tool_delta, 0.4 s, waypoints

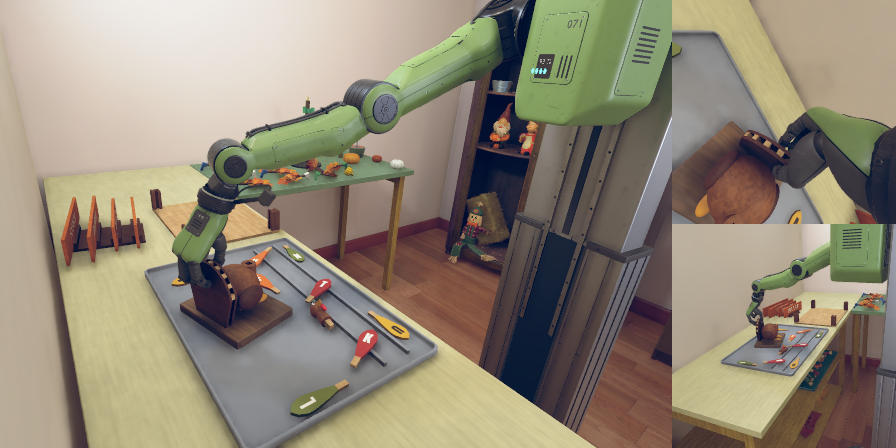R -216 372 634, -1 92 40, -54 33 -78, 14, tips 15 30 123, 24 60 125, 5 58 124, -10 43 56. Base. Camera 495, 2 37 93, 100 -6 0

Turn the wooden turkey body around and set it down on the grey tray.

R500499502500500500510t500495500i500506500m500505500r500500500
